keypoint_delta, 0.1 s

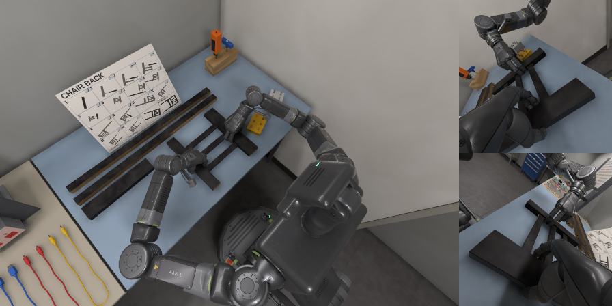R 86 914 523, -1 100 -1, -72 -1 -70, 54, tips 15 8 125, 24 76 126, 6 77 125, -10 43 56, -22 42 51. L -79 912 354, 3 100 1, -70 3 -72, 39, tips 15 -19 124, 24 -72 125, 6 -73 125, -10 -43 56, -22 -41 51. Base. Camera 930, 6 90 43, 100 -7 0

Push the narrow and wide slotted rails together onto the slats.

R504500504490499489511499510t503534494i498484497m499484496r500500500l501499501 L504499505512499511490499490t503468491i498516496m499515495r500500500l500500500 B500500500
